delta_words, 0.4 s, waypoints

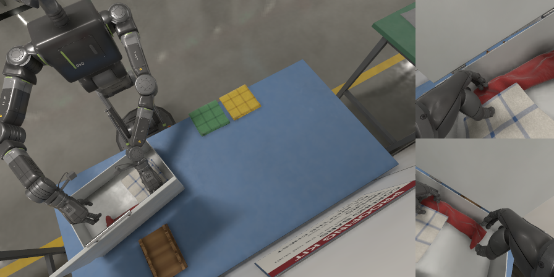R -539 987 95, 11 99 9, 65 0 -76, 48, tips 15 16 124, 23 78 125, 6 78 125, -10 40 66, -21 39 59. L -331 1123 189, 1 96 -29, -60 24 76, 51, tips 15 -14 125, 24 -80 125, 6 -80 126, -10 -40 66, -21 -39 59. Base. Camera 2019, -6 92 38, 100 6 0

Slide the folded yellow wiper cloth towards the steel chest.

R right 0 open 1t500501500i500500500m500500500r500500499l501500500 L left 21 up 119 away 83 tipnear 3 cw 5 tipright 5 open 2t500500500i500499500m500500500r500499499l500500500 B500500500
